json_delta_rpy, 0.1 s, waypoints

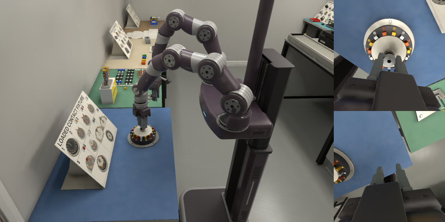R 376 -303 121, -1 0 -100, -32 -95 0, 33. L 452 -69 92, 1 0 -100, 59 -81 1, 31. Base. Camera 374 963 877, -4 -83 -56, -100 5 0

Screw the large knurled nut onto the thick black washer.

{"right": {"position": {"x": 0.0, "y": 0.2, "z": 0.1}, "rotation": {"roll": -0.1, "pitch": -0.2, "yaw": 0.5}}, "left": {"position": {"x": 0.0, "y": 0.8, "z": -3.4}, "rotation": {"roll": 0.3, "pitch": 0.0, "yaw": -0.1}, "grip": 0.01}, "base": {"forward": 0.8, "left": -0.3, "turn_left": 0.0}}
